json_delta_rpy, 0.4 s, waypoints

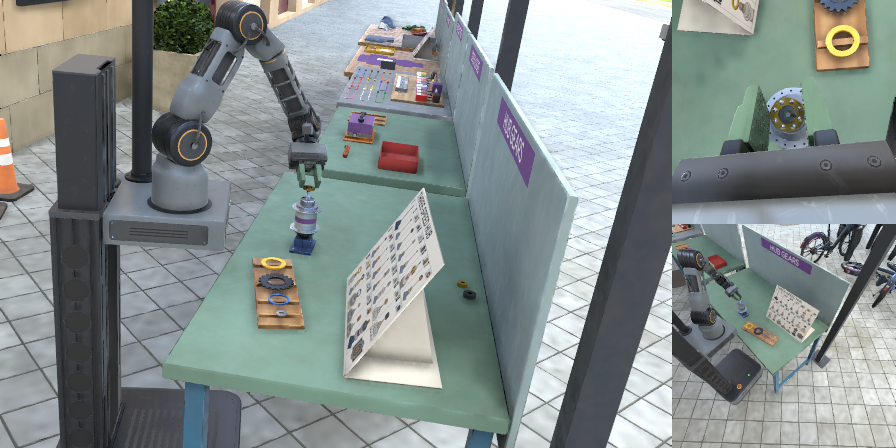R 386 53 1043, 11 -78 -61, -99 -14 0, 31. Base. Camera 227 -1645 1617, 13 92 -37, 99 -9 11

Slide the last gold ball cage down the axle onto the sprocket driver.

{"arm": {"position": {"x": -0.6, "y": 0.1, "z": -28.1}, "rotation": {"roll": 0.1, "pitch": 0.0, "yaw": 0.1}, "grip": 0.28}}
